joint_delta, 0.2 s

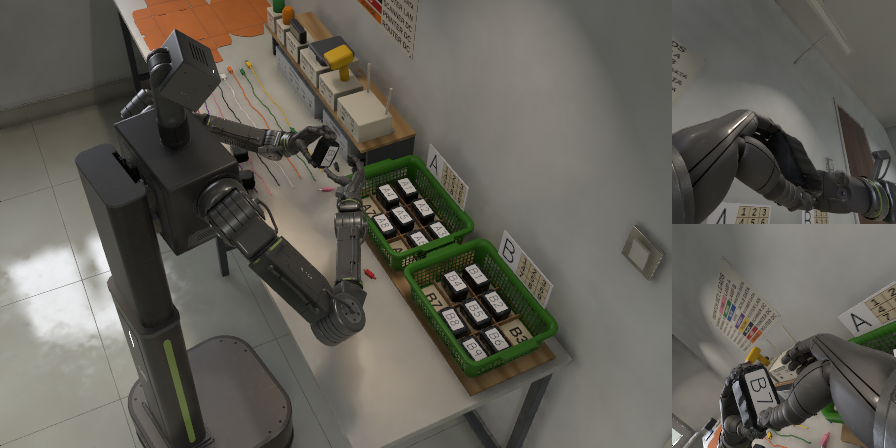R joints 24 51 -50 118 42 2 95, 464 -41 1061, 0 100 1, 100 0 7, 62, tips 12 2 105, 18 77 105, 3 76 105, -11 77 102, -23 78 91. L joints 32 43 -62 99 24 44 65, 456 27 1065, 1 -100 -1, -52 0 -85, 74, tips 12 4 104, 18 -82 105, 3 -82 105, -10 -81 102, -24 -79 90. Torso joints 781. Base. Camera -399 -1187 2370, 41 55 -73, 81 -59 1

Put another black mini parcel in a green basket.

R502495531539556368567501t500500500i500500500m500499500r500500500l500500500 L518462494445441576449485t500480501i499510501m500506500r500503501l500500500 B500500500
